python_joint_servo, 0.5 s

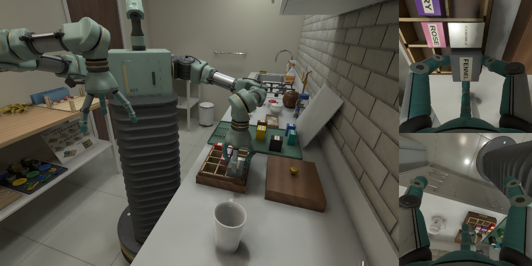R joints 108 33 -86 113 -112 119 86, 422 -122 283, 0 0 -100, -70 71 0, 142, tips 0 -82 146, 71 41 146, -71 41 146. L joints 70 49 -68 97 -144 122 89, 510 303 93, 0 1 -100, 7 100 1, 61, tips 0 40 146, 33 -19 146, -33 -18 146. Torso joints 463. Base. Camera 1082 -7 533, -86 25 -44, 27 96 1
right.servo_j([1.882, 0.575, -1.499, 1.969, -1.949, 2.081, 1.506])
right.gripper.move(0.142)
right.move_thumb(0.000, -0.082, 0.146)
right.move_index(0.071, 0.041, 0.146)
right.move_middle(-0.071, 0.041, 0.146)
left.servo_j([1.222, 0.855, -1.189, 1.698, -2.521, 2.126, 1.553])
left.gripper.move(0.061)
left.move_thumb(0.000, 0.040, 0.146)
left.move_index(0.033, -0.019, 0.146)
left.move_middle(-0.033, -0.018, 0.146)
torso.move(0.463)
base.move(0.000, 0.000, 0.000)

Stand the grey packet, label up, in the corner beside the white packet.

left.servo_j([1.190, 0.849, -1.185, 1.689, -2.529, 2.094, 1.565])
left.gripper.move(0.046)
left.move_thumb(0.001, 0.028, 0.143)
left.move_index(0.022, -0.007, 0.141)
left.move_middle(-0.026, -0.013, 0.144)
